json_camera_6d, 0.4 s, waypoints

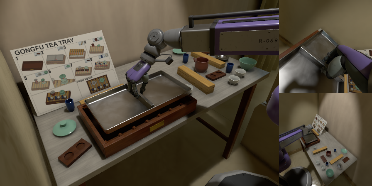R -4 3 806, 4 81 58, -82 35 -44, 8, tips 15 36 122, 24 59 122, 6 58 124, -8 28 64, -17 31 57. Base. Camera 575, -3 -82 -58
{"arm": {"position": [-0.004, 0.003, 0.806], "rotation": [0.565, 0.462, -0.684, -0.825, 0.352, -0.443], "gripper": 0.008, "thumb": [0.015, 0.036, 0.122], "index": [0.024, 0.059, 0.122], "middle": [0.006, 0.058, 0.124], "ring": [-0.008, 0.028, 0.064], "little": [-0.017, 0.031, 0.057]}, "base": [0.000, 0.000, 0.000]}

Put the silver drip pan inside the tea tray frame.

{"arm": {"position": [-0.008, 0.009, 0.808], "rotation": [0.564, 0.463, -0.684, -0.826, 0.345, -0.447], "gripper": 0.000, "thumb": [0.018, 0.068, 0.104], "index": [0.021, 0.045, 0.117], "middle": [0.005, 0.037, 0.111], "ring": [-0.009, 0.028, 0.063], "little": [-0.017, 0.031, 0.057]}, "base": [0.000, 0.000, 0.000]}
